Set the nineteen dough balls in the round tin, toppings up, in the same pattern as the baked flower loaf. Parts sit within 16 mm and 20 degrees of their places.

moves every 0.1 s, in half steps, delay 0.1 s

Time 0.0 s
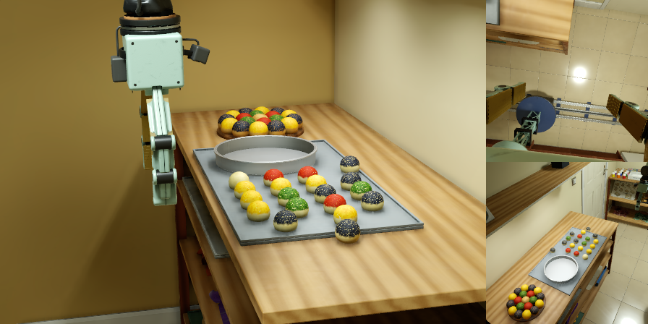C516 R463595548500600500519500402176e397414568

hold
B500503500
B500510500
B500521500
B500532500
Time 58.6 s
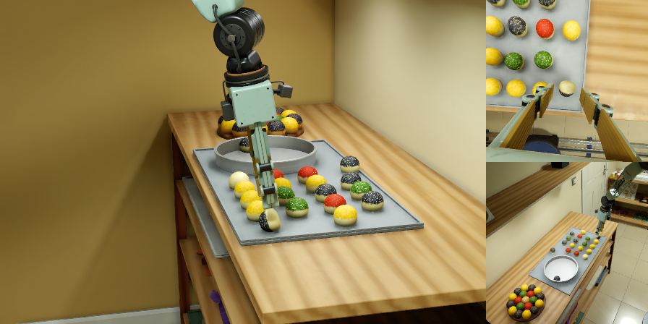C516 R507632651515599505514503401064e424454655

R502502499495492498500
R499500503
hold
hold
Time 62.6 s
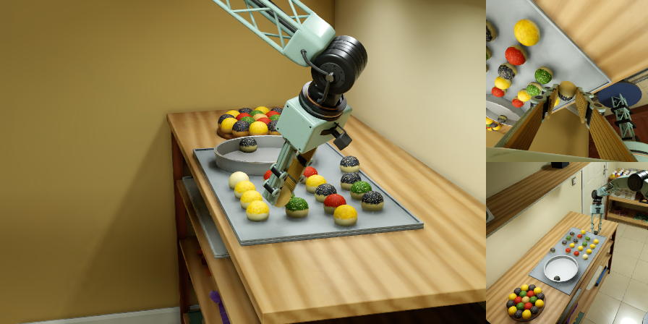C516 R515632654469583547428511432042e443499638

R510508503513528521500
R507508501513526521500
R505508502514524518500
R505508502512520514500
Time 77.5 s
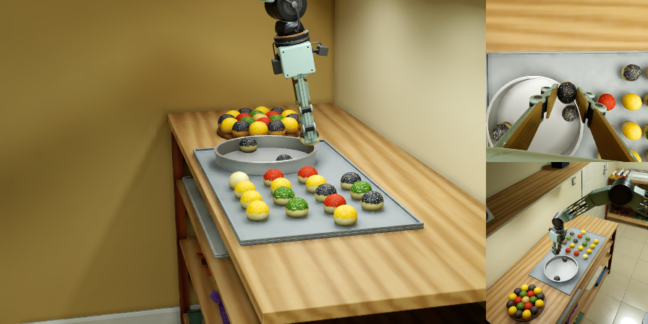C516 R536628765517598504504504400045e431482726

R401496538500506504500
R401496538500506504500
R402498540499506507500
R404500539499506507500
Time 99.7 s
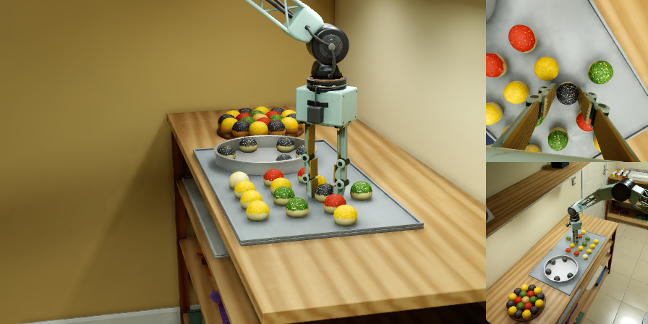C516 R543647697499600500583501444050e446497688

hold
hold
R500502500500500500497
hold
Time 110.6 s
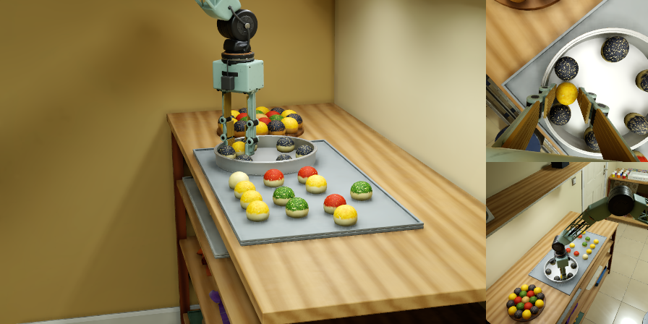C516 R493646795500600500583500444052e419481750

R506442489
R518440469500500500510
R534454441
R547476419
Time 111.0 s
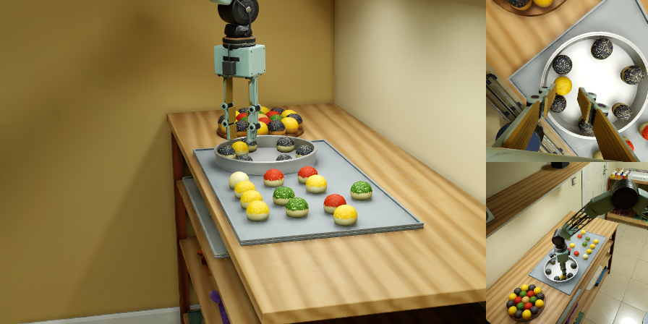C516 R496634790500600500583500444053e417474747

R557490406
R555492402
R554492403
R556496404
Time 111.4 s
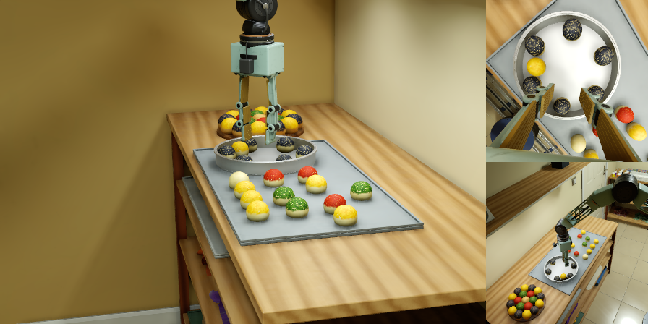C516 R507631770499600501583501444063e423472734

R556498404
R554498405
R555500402
R556502404
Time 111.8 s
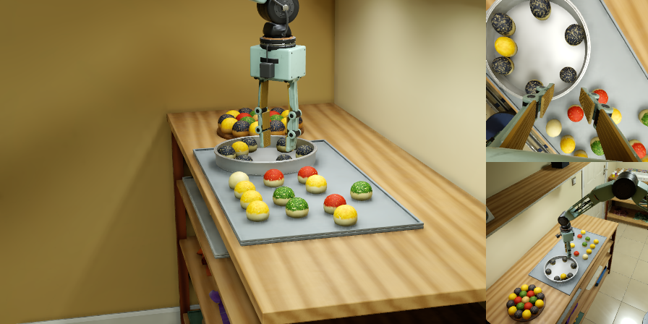C516 R520630749499600501583501444063e430475720

R554506405
R554506405
R551506408
R548510416
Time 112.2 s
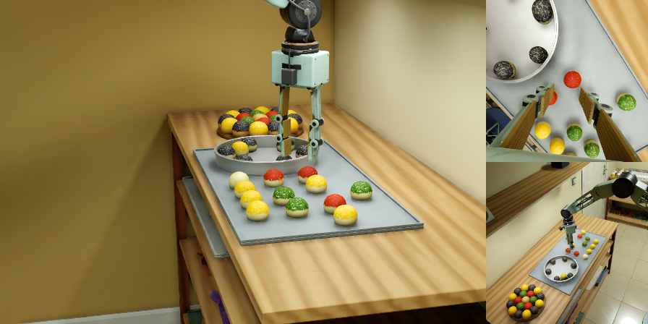C516 R532631728499600501583501444063e436480707

R538514433
R526512453
R514508477
hold
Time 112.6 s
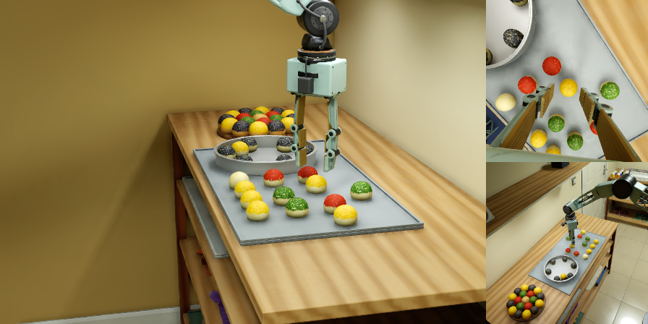C516 R539634714499600501583502444063e441487698

hold
hold
R499526503499500498500
R499550503
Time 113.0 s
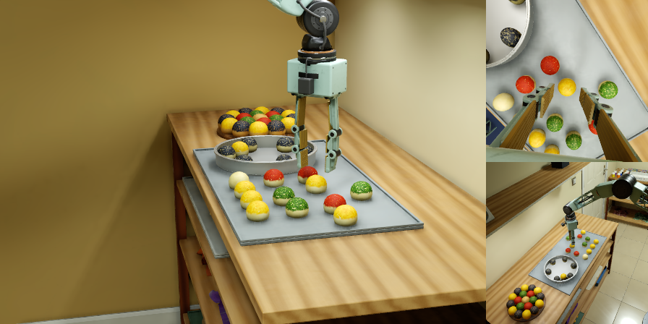C516 R540634714500600500583500444063e441487698

R499558503
R498546501
R500528500
R500518500499500498482
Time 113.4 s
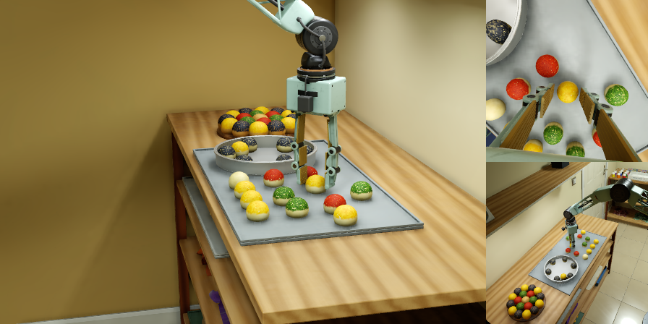C516 R539645715500600500583500444063e443493699

R500510500
R500504500
hold
hold
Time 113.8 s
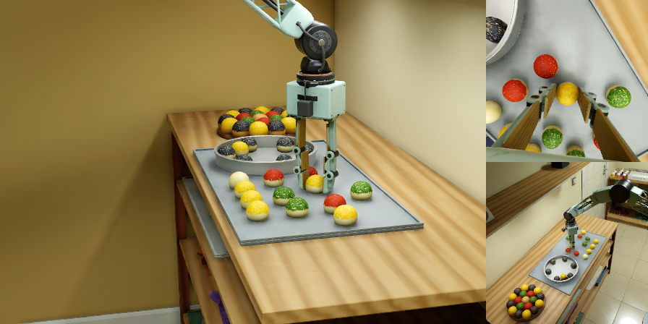C516 R539647715500600500583499444050e443495699

hold
hold
hold
R500500500500500500497
R500498500
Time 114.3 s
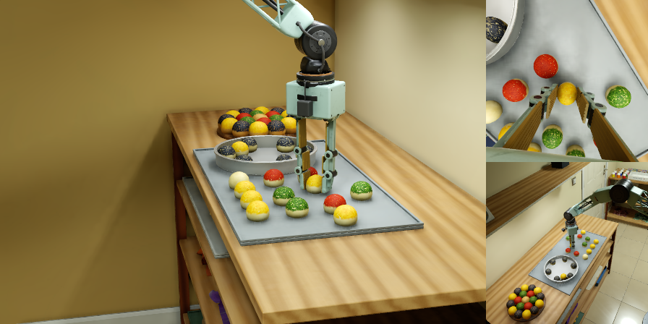C516 R539647715500600500583499444045e443495699

R500482500500500500496
R500464500500500500509
R499442503
R498432512501500502500
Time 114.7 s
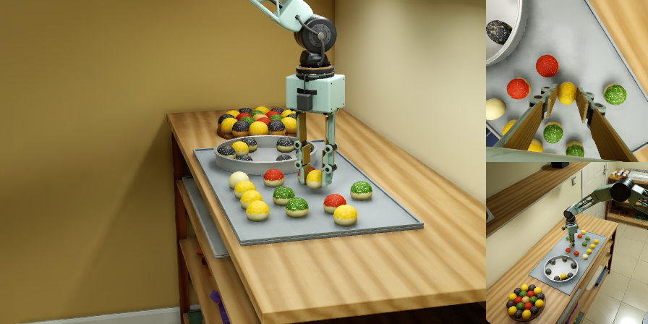C516 R539642715501600500583499444044e443492699

R491442542
R485462575
R482480596
R481486598
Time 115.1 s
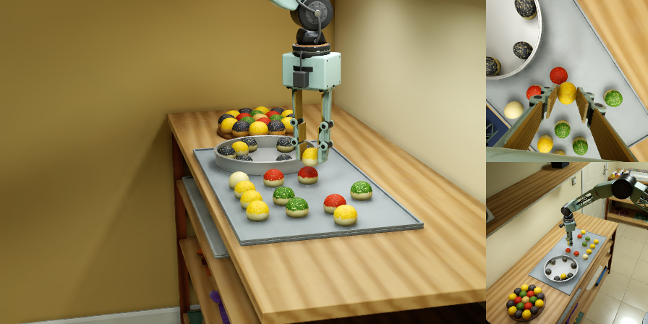C516 R537631726500600500583500444045e439484703

R483490597
R482494596
R482496596
R482498596
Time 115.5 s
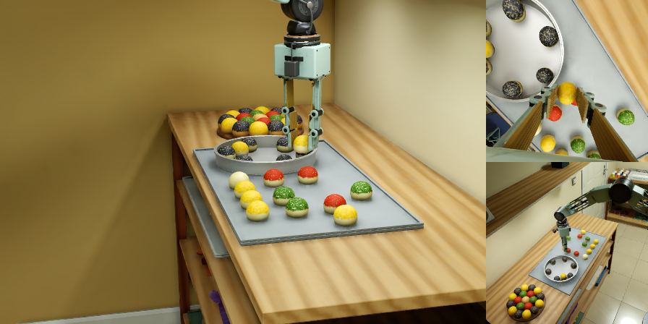C516 R533629747500600499583500444045e436485716

R483504591
R484508584
R488512567
R491512547
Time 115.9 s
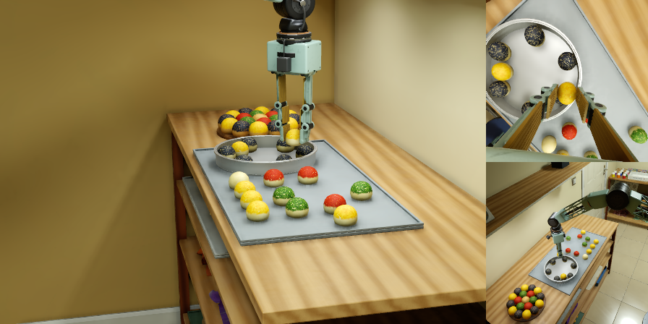C516 R529630767500600499583500444045e433488728

R496508523
hold
hold
hold
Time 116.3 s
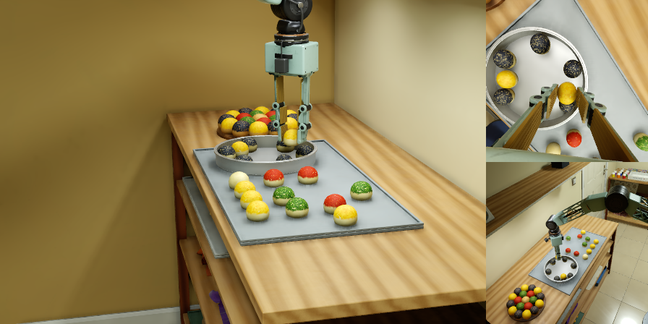C516 R529631771500600499583500444045e433490732

hold
R497526499
R497552499
R499566498
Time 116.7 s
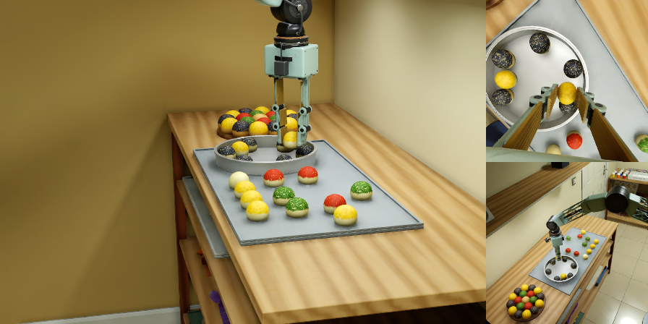C516 R528635771500600500583500444045e433491732

R500556500
R500538500
R500520500501500497508
R499506498
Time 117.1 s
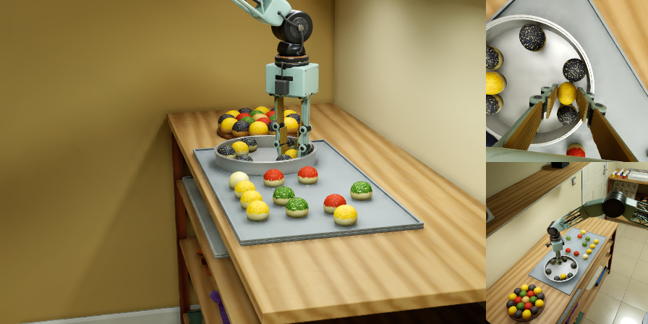C516 R528645771500600500583500444045e435499733

R499504498500500500500
hold
R500500500
hold
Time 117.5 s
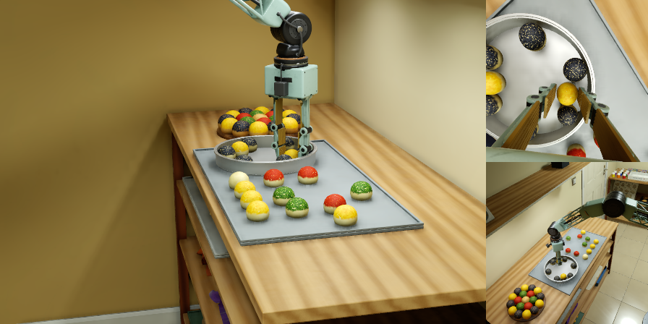C516 R528646771500600500583500444053e435499733

hold
R500482500
R499464498
R497444493
R492438480500502500510
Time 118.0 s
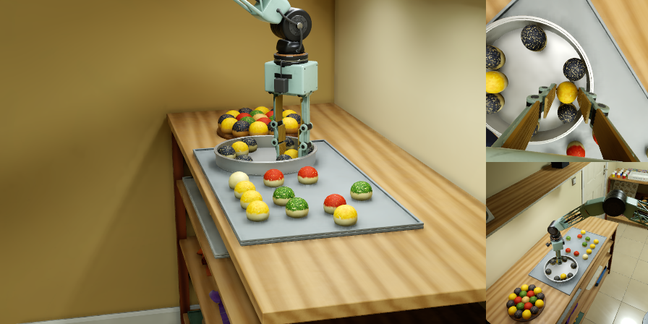C516 R528642771500600500583500444053e435496732

R476452451500504500500
R463470424500506500500
R456486412499506503500
R455490410500506504500
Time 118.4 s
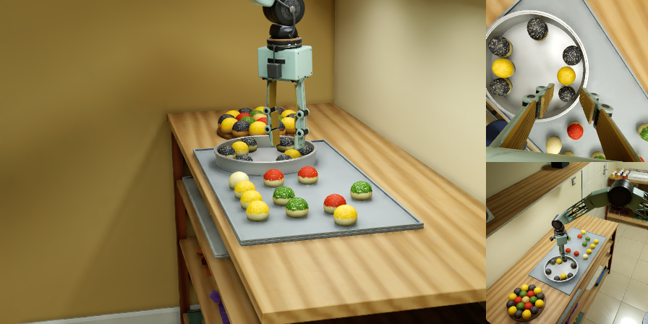C516 R523632761502600500581499442063e431481726

R455492410499508503500
R454494408499508503500
R453496411497506503500
R455500410497506503500
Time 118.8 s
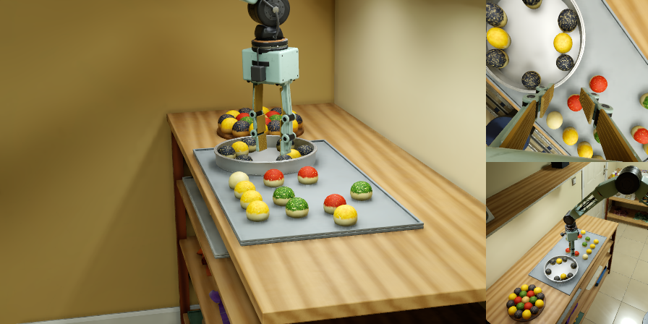C516 R513630741502600501578499437063e428467714

R456502412497508503500
R457504410497508503500
R457508414500506504500
R460510421499506503500
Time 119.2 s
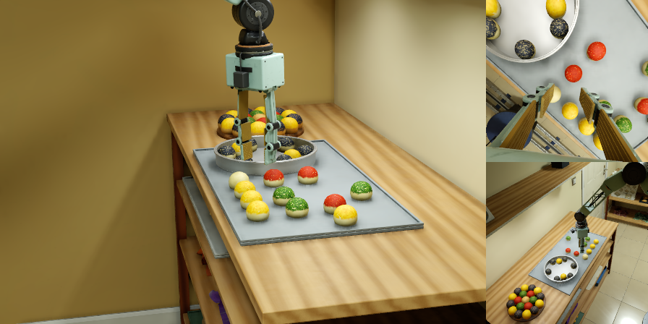C516 R505631724502600501575499434063e425459703

R468512437497504503500
R479512459497502503500
R491508478497502503500
hold
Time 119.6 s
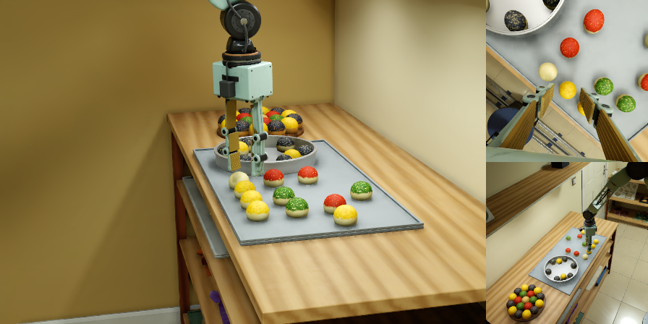C516 R497633707501600501572500431063e424455695

hold
hold
R498526501
R498550501
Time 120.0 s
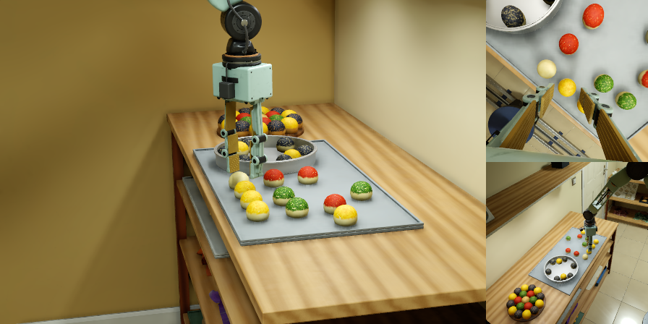C516 R496634706500600500572500430063e425456695

R501558502
R500546500
R500528500
R500518500499500498482
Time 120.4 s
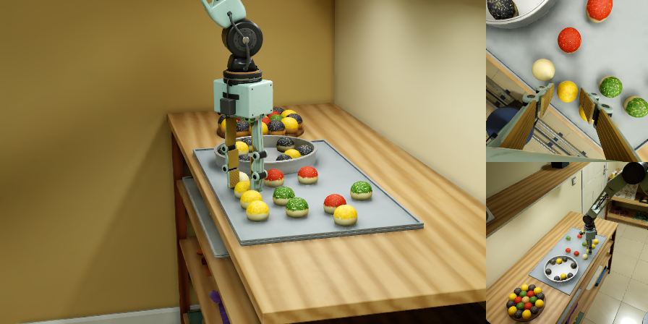C516 R496643706499600500572500430063e429463696

R500508500
hold
hold
hold
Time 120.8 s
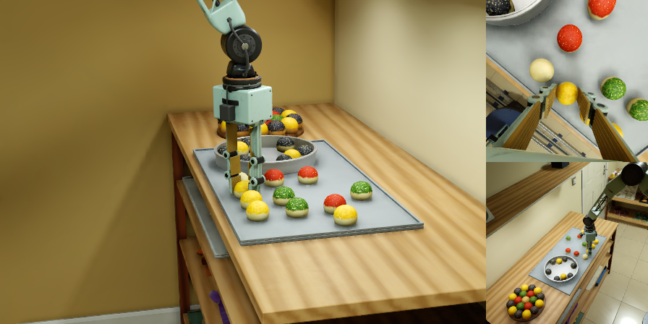C516 R496647706500600500572500430049e430465696

R500502500500500500497
hold
hold
R500484500
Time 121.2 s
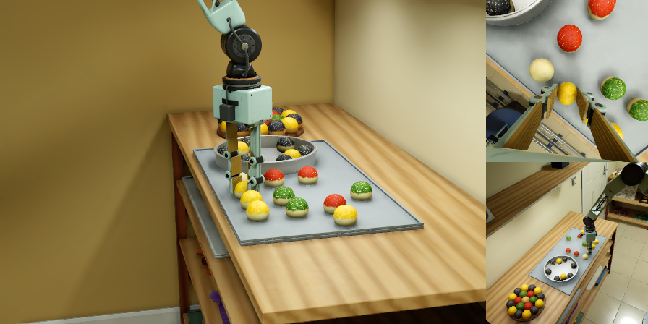C516 R496647706500600500572500430045e430465696

R500462500
R500440506500502500500
R504434520500506500500
R509448555501514502500
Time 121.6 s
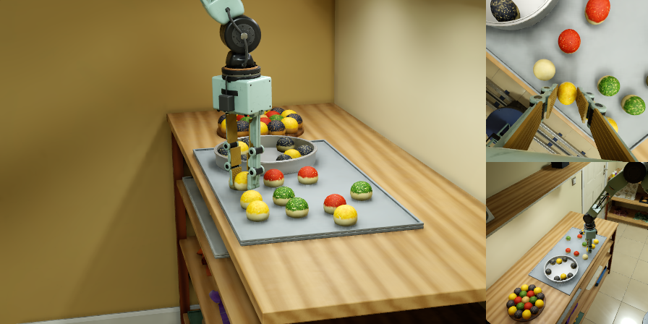C516 R496639707501600500571499430044e427459696

R514468587501522502500
R519486605498526501500
R519490605498528501500
R519490605502526499500
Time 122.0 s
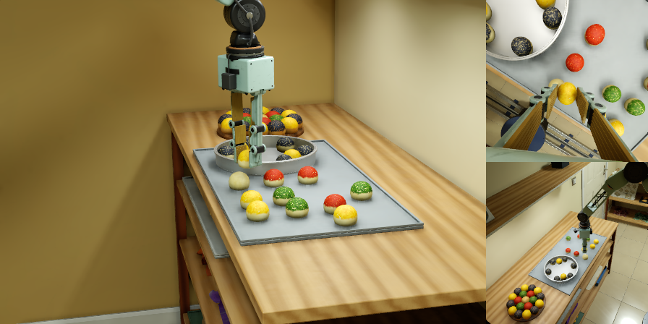C516 R499631723500600499560499420044e424457706

R519494605502526499500
R517494605502526499500
R517494607502526499500
R517498605504526499500
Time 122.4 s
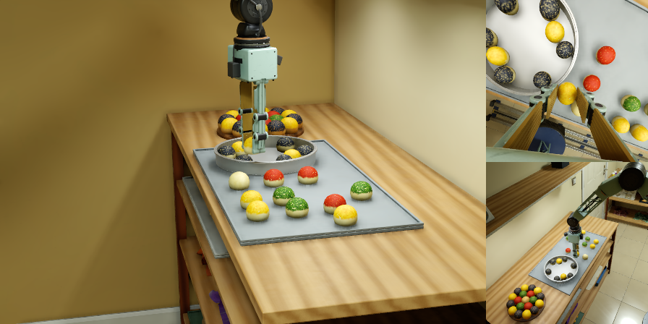C516 R503629746499600499542499409044e423463720

R519498605504526499500
R519500605503526497500
R519500605503526497500
R517502605502526499500
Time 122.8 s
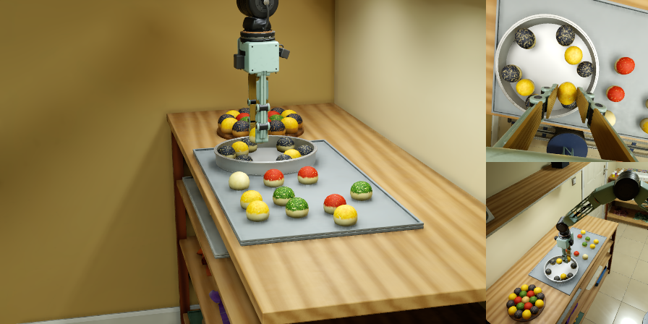C516 R506628767499600499525499403044e423471733

R519504605502526499500
R517508601503524497500
R516508593503522497500
R512510573504518499500
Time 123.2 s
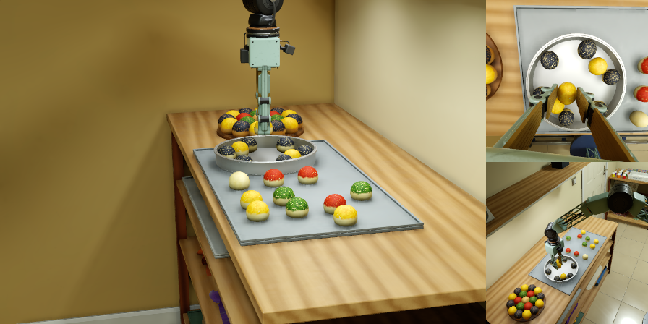C516 R510629793499600498503498400044e423483746

R509514550504512499500
R506508526503506497500
hold
R502500499504500499500
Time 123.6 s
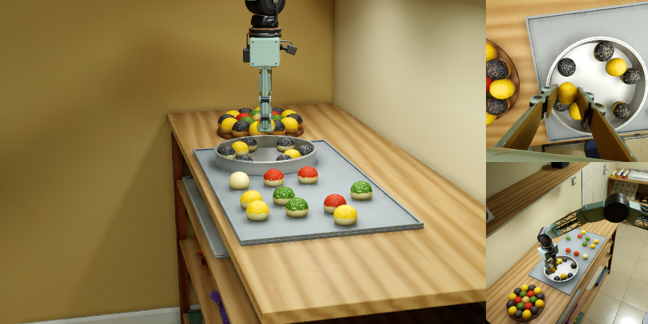C516 R512631805499600498493498400044e423492752

hold
hold
R500526500
R499550498
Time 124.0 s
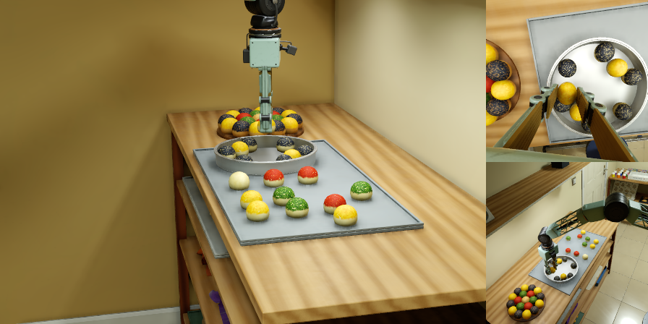C516 R512631805500600500493500400044e423491752

R502566499
R500556500
R500538500
R500520500501500497508
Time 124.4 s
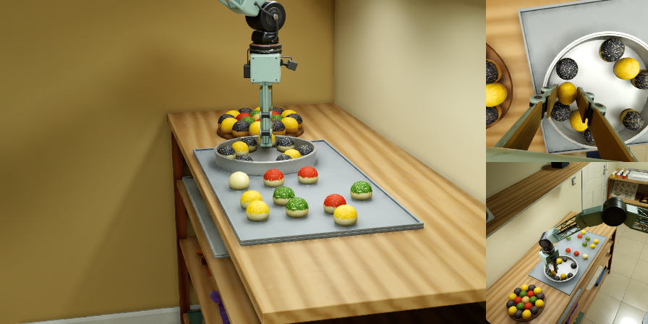C516 R512643804499600500493500400044e425499753

R500508500
R500502500500500500500
hold
hold
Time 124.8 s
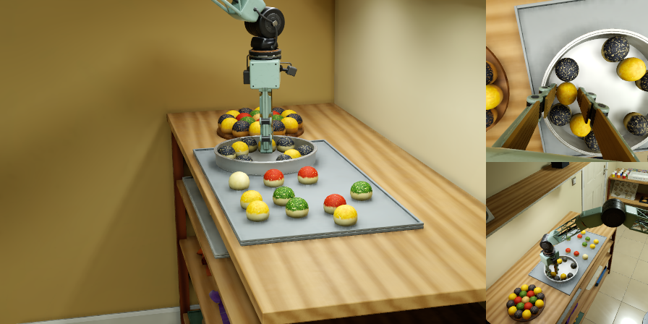C516 R512646804500600500493500400052e426500753

hold
R500482500
R499462498
R497444488
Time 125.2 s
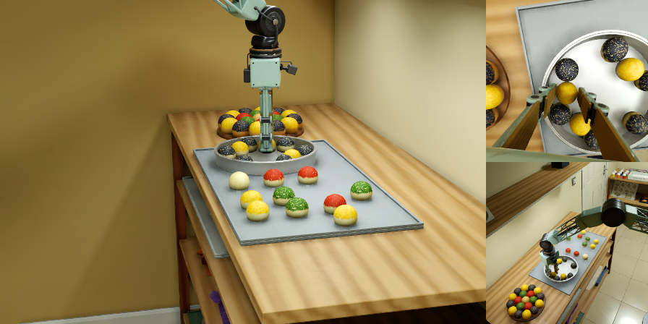C516 R513643804500600500493500400053e425499753

R497444471500502500510
R496458437500506500500
R493476408501508502500
R494488395499508503500
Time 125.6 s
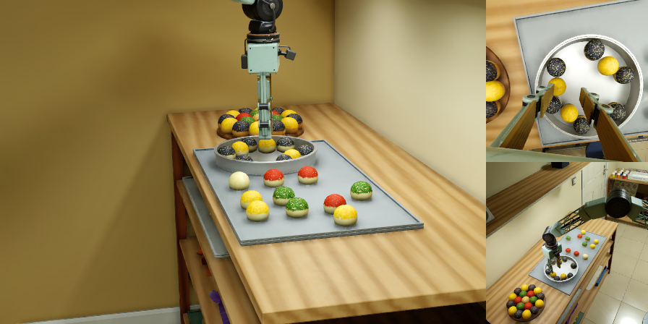C516 R511633795501600500490500401063e423487748

R493490393499506503500
R492492395499508503500
R491494393499508503500
R491496393497508503500
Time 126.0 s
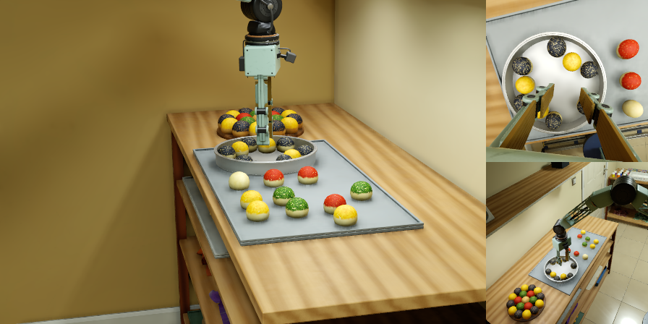C516 R510631771501600501484501401063e424475734

R493496393496508501500
R494498395496508501500
R492498395496508501500
R494496395498508501500
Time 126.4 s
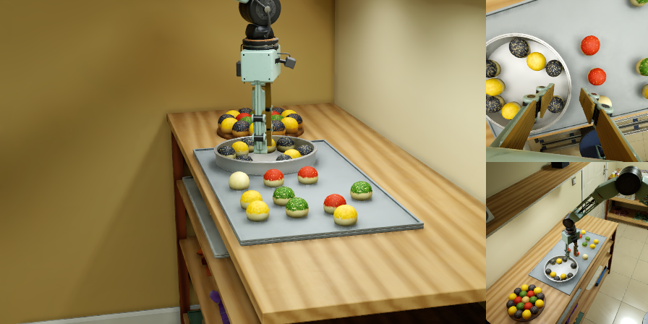C516 R508631748501600501478501402063e425467721

R491498393499508503500
R491498393497508503500
R492500395496508501500
R492502395498508501500
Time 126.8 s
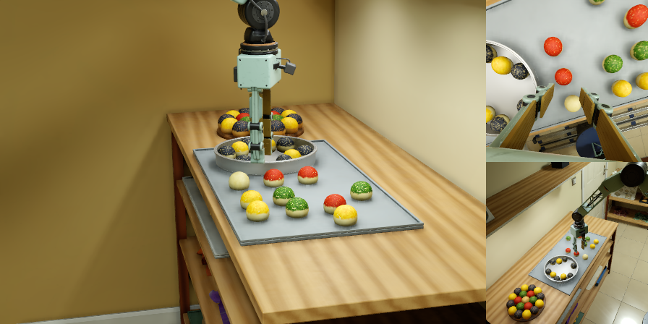C516 R507630724500600501472501404063e426461707

R491502393498508501500
R494502395496506501500
R495502396496506501500
R492504395498508501500
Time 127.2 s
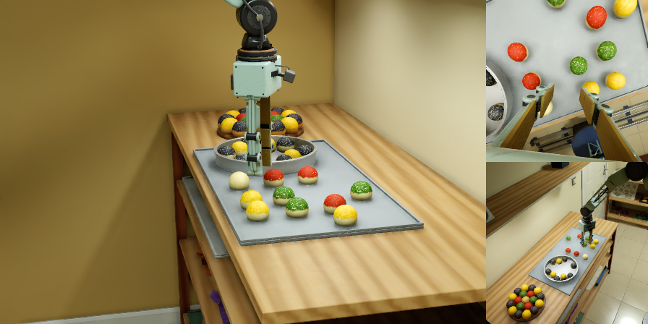C516 R505631701500600501467501406063e427458692

R490506396498508501500
R492508400498508501500
R494510405496508501500
R495510424
